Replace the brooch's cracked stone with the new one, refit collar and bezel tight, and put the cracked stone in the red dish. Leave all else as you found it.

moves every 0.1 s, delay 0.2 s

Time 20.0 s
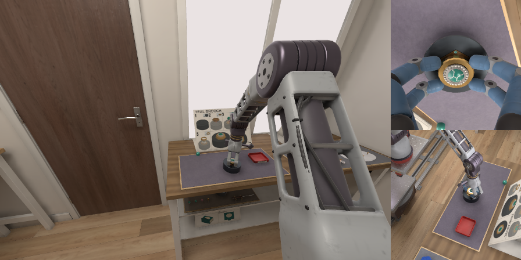C526 R554626399500600500470500405036t518474630i518526631m482526630r482474631e550508323

R500500500500504500500t500495500i500506500m500506500r500495500
R500500500500521500500i500506500
R500500499500541500500t500498501i500503500m500503500
R500500499500551500500
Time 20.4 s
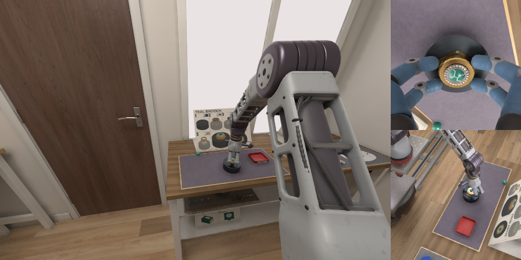C526 R554626399500600500471500404044t518470630i518529631m482529631r482471631e550508323

R500500500500553500500
R500500501500553500500
R500500500500553500500
R500500500500553500500
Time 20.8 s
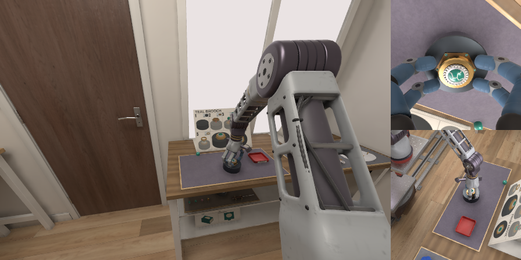C526 R554626399500600500420500440049t518468631i518532631m482532631r482468631e550508323

R500500500500554500500
R500500500500554500500
R500500500500553500500t500502500i500498500m500498500r500502500
R500500500500553500500t500505500i500495500m500495500r500505500
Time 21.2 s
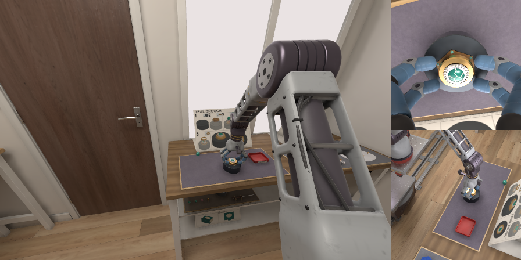C526 R554626399500600500401500511049t518468631i518532631m482532631r482468631e550508323

R500500500500553500500i500495500
R500500500500553500500i500495500m500495500r500505500
R500500500500546500500t500505500i500495500m500495500r500505500
R500500500500512500500i500496500m500496500
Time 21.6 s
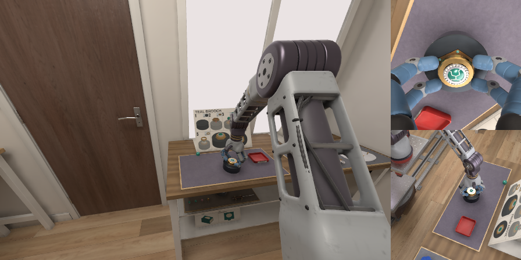C526 R554626399500600500428500570043t518471631i518529631m482529631r482471631e550508323

R500500500500474500500t500499500i500499500m500499500r500501500
R500500500500451500500t500501498i500495498m500496498r500504498
R500500500500446500500t500504497i500491496m500492496r500509496
R500500500500447500500t500506497i500489495m500489495r500511495
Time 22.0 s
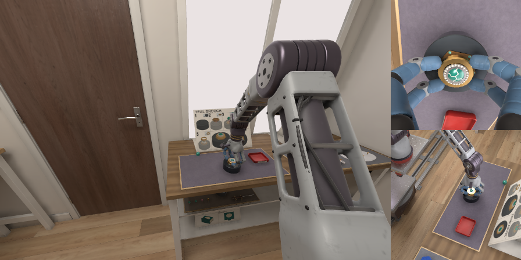C526 R554626399500600500452500588036t518474631i518526631m482526631r482475631e550508323

R500499500500447500500i500489495m500490496
R500499500500447500500
R500499500500447500500
R500499500500447500500
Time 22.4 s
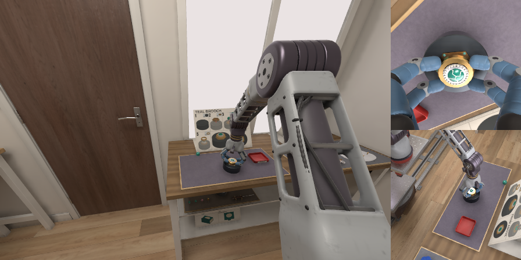C526 R554626399500600500405500531036t518474630i518525631m482525630r482475630e550508323

R501499500500446500500
R501499500500446500500
R501498500500447500500
R500498500500447500500
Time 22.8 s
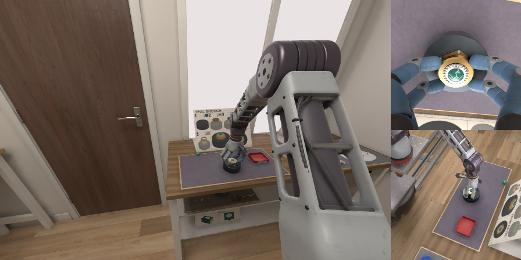C526 R554626399500600500409500458036t518474630i518525631m482525630r482475630e550508323

R501497500500450500500
R501498500500468500500
R500499500500487500500
Rt500504498i500490496m500492497r500509496
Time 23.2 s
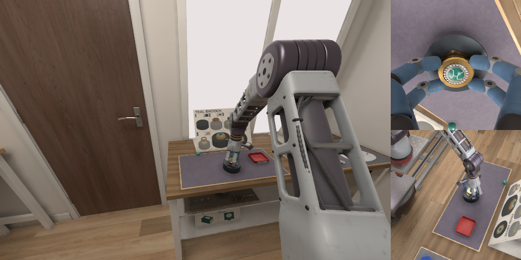C526 R554626399500600500461500408036t518474630i518525631m482525630r482475630e550508323

Rt500503499i500492497m500493498r500507497
hold
R500496500
R500491500
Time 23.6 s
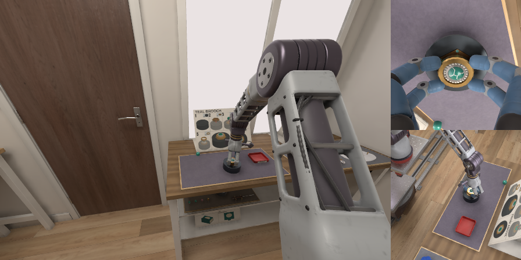C526 R554625399500600500472500404036t518474630i518525631m482525630r482475630e550507322

R499483499
R497478498500502500500
R493481496500514500500
R490488494500529500500
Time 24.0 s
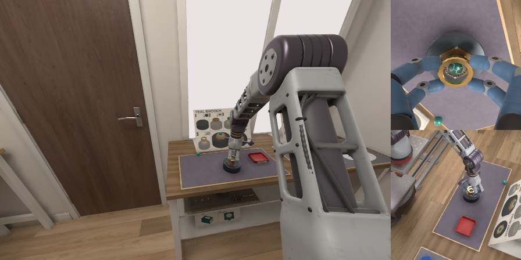C526 R554621399500600500472500404036t518474630i518525631m482525630r482475630e550506321

R487495492500539500500
R485498491500544500500t500504498i500491496m500492497r500509496
R484500491500545500500t500505498i500489495m500491496r500510496
R483500490499546501500m500490496r500511495
